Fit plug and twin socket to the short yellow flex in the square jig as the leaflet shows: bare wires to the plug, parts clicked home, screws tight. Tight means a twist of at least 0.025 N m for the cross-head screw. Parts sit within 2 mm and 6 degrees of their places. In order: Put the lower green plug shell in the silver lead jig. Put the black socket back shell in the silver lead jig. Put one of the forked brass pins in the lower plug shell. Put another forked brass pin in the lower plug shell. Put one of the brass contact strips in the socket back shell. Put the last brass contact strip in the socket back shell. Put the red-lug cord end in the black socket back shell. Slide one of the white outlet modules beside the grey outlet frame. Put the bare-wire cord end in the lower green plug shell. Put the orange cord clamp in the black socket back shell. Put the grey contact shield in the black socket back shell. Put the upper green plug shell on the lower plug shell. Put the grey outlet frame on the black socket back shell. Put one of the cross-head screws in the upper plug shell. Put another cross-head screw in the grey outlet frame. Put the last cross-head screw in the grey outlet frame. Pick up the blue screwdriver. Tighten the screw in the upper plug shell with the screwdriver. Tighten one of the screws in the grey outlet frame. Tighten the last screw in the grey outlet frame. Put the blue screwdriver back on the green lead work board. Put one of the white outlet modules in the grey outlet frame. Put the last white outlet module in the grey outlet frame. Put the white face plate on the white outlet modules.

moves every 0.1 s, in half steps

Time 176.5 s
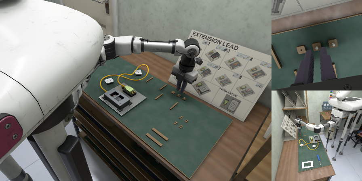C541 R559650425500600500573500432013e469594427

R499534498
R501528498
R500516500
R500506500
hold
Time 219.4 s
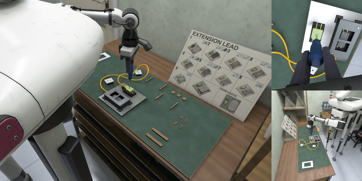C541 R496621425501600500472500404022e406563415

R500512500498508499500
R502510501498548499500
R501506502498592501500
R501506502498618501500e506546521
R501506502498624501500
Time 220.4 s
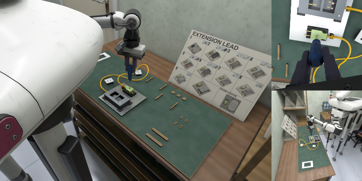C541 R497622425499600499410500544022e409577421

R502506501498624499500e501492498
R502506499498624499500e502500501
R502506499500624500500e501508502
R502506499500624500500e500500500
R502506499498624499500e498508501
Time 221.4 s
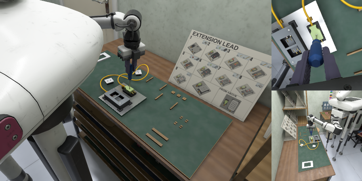C541 R497622424499600501588501548022e409577421

R498506499499624498500e492516500
R498506499498624499500e492506498
R500506500496624499500e494512500
R499506502496624499500e492504498
R498506501496626499500e492506498
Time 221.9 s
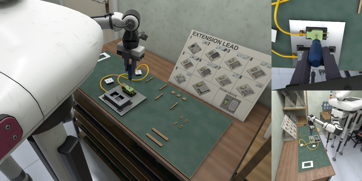C541 R497622424500600501583500444022e408578421

R498506501498624499500
R499504502498616499500e498536508
R499500502498576499500
R500494500498524499500
R501494498500458500500e499480496
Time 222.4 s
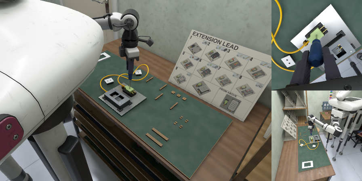C541 R496622424501600500535499406022e408582422

R501496498502408501500
R502498499502382499500e495458488
R502498499502378499500
R502500499502378501500e500452485
R502500501502378501500e503468490
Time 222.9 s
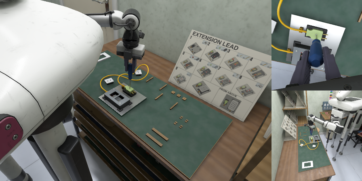C541 R497621424500600501598500483022e407572419

R502500501502378499500
R502500501502378499500e502464488
R502500501502378501500e504478495
R502498501502376501500
R501500502502376499500e505506504
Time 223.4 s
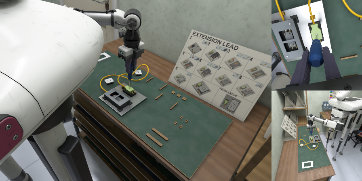C541 R497621424499600501560500580022e408566417

R501500502504378499500
R501500502502378499500e501510504
R499500502502378501500
R499500502502378501500e502500501
R499500502502378501500e500498500
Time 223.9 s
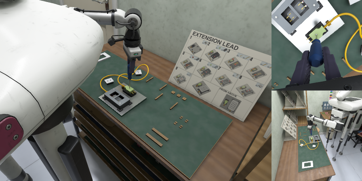C541 R497621425498600500457499590022e409566417

R499500502502378499500e498506501
R498500501502376499500e496502499
R498500501502376499500e494504498
R498498501502378499500e496502499
R498500499502378501500e495496496
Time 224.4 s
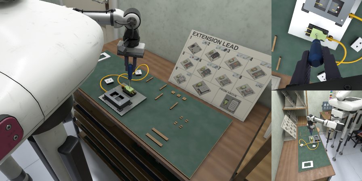C541 R497621425500600499400500504022e408567417

R498500499502378501500e495494496
R496500499502378499500e494504498
R496500499502376499500
R499500498502376499500e497498497
R499498498502386501500
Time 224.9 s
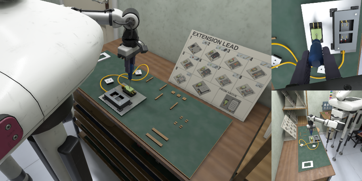C541 R497621425501600499451500413022e407565416

R501500498501426498500
R500500500500470500500
hold
R500500500
hold
hold
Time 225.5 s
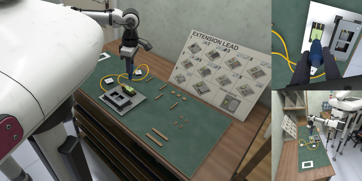C541 R496621425501600499472499404022e406564415

hold
R498500499
hold
hold
hold
R502508501500498500500
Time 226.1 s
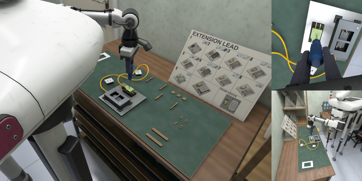C541 R496621425501600499472499404022e406564415

R502514501501506498500
R502512501501548498500
R501510502498594499500
R503510503498618501500
R503510503498622499500e505548518
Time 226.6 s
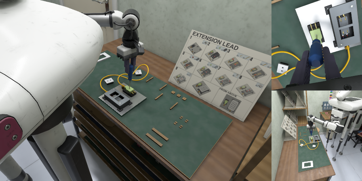C541 R496622425500600499420499440022e407571419

R503510503498624499500e504546516
R503510503498624499500e506544514
R504510501498624499500e508524509
R504510501498624499500e501506502
R504510499498624499500e501506502
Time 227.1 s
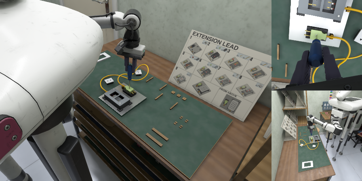C541 R497622425499600499410499544022e409577421

R504510499496624499500e498498499
R502508499496624499500e502502501
R502508499496624499500e498500499
R503508497498624499500e498506501
R501508496498624499500e497516503
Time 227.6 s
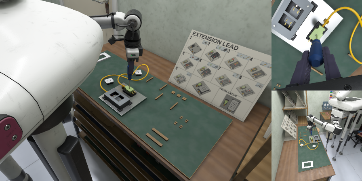C541 R497622425498600501497499600022e410577421

R501508496496626499500e494502498
R501508498496626501500e496502499
R499508498496624501500e494502498
R499508498496624501500e494502498
R499508498496624501500e493516502
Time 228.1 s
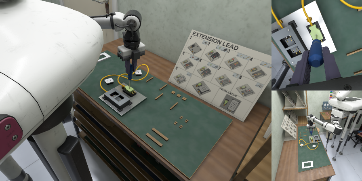C541 R497622424499600501588500548022e409577421

R498508499498624501500e494510500
R498508499498624501500e492504498
R496508501496624501500e492514500
R498510501498624499500e489504497
R498510501498624499500e492506498
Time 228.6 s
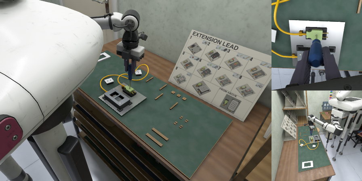C541 R497622424501600501583500444022e408579421

R498510501498624501500e497520503
R499508504498616501500e501538509
R499500504498576501500e502526507
R499494502500524500500
R501494498502458499500e497482495
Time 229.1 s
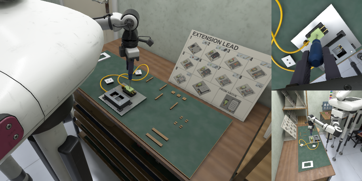C541 R496622425501600501535500406022e408583422

R501496496502408499500e495464490
R501498498502382499500
R502500501501378498500e498456487
R502500499501378498500
R502500499502378501500
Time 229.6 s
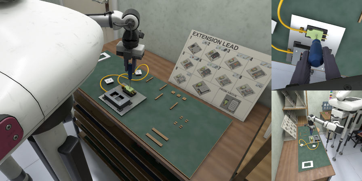C541 R497621424501600501599500483022e407573419

R502500499502378501500
R502500501502378501500
R502498501502378499500
R501498502502376499500e503488497
R501500502502376499500e503504503
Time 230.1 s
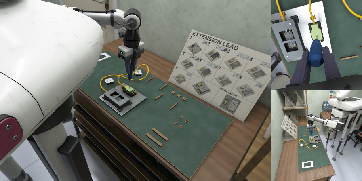C541 R497621424499600501560500580022e408566417

R501502502502378501500e505508506
R501500502502378501500e504500501
R501498502502378501500e502500501
R499500502502378501500
R499500502502378499500e498500499
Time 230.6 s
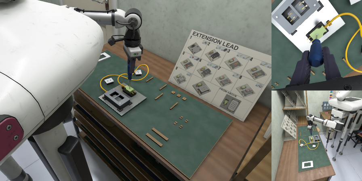C541 R497621425498600499457500590022e409566417

R498500501502376499500
R498500501502376499500e495512503
R498500501502378501500
R498500499502378501500e496508501
R498500499502378501500
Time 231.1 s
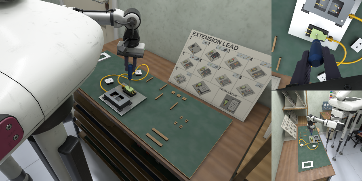C541 R497621425500600499400500503022e408566417

R498500499502378499500e494504498
R496498499502378499500e494508500
R496500499502376499500
R498500499502376501500e496484493
R499500498502386501500e499496498
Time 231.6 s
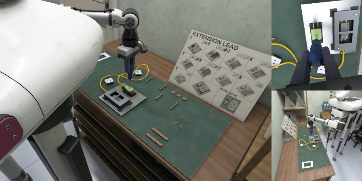C541 R496621425501600499451500413022e406565416

R501500498502426499500
hold
R500500500500494500500
R500500500
hold
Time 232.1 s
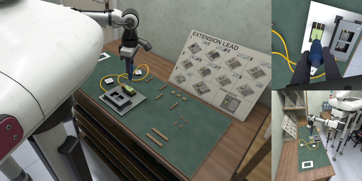C541 R496621425501600500472500404022e406565416

hold
hold
R500510500
R500520500500508500500
R500516500498548499500
R501514502498594501500e501542517
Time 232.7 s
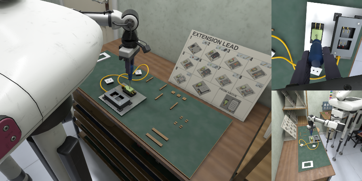C541 R496622425502600500452501412022e406567417

R501514502498620501500e505548518
R501514502498624501500e505548518
R501514502498624499500e505548516
R503514503496624501500e507548517
R503514503498624501500e508524509
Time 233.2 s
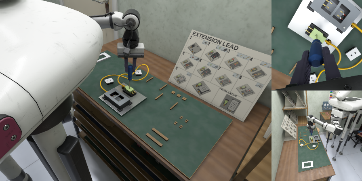C541 R497622425500600498400500502022e408578421

R504514501498624501500e503506503
R502514501498624499500e501508502
R502514501498626499500e500498500
R502514499498626499500e502502501
R502514499498624499500e500502500
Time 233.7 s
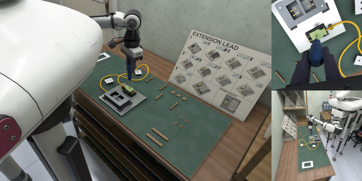C541 R497622425498600500456500590022e409577421

R502514499498624499500e500504500
R502514499498624499500e501512502
R501514498498626499500e496502499
R501514498496626499500e494504498
R498514499496624499500e494516500
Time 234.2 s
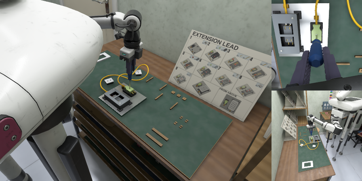C541 R497622424499600501559500580022e409577421

R498514499498624501500e496506499
R498514499498624501500e494512500
R498514499498624501500e493518502
R498514499496626501500e492510500
R498514501496626501500e492512500
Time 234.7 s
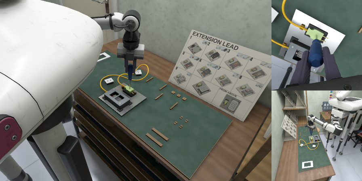C541 R497622424500600502599500484022e408578421

R498514501496624501500e492512500
R498514501496624501500e492506498
R498514501498624501500e496516501
R498514501498616501500e498532506
R498514501498576501500e500530506
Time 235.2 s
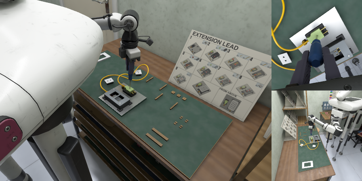C541 R496622424502600501537500407022e407581421

R498514501498532501500e503514503
hold
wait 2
R498500499
R498486499
R498474499499496502500
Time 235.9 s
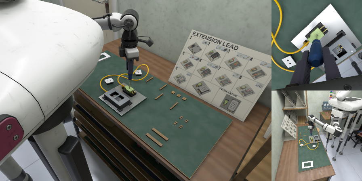C541 R496621424501600500531500405022e407582422

R498472499500486500500
R496482501500456500500e494472492
R492494500502426501500e490464486
R488500498502402501500e482462482
R486500498502390499500e481462480
